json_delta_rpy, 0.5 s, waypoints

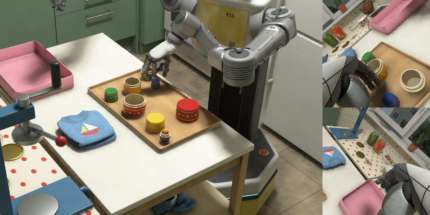R 493 -444 315, 0 0 -100, 100 0 0, 104, tips 9 -10 133, 25 112 135, 7 113 135, -11 113 131. L 394 -124 64, 0 0 -100, -86 50 0, 49, tips 13 -18 134, 26 -84 136, 7 -84 136, -11 -43 71. Camera 1885 823 1127, -70 -43 -57, -54 84 3

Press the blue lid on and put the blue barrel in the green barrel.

{"right": {"position": {"x": 0.2, "y": 1.1, "z": 0.3}, "rotation": {"roll": 0.0, "pitch": -0.1, "yaw": 0.0}}, "left": {"position": {"x": -6.7, "y": -4.4, "z": -4.0}, "rotation": {"roll": 0.2, "pitch": 0.0, "yaw": 0.4}, "grip": 0.47, "thumb": {"thumb_x": -0.1, "thumb_y": -1.0, "thumb_z": 0.3}, "index": {"index_x": 0.2, "index_y": 0.0, "index_z": 0.0}, "middle": {"middle_x": 0.0, "middle_y": 0.7, "middle_z": -0.1}, "ring": {"ring_x": 0.0, "ring_y": 0.1, "ring_z": -0.6}}}
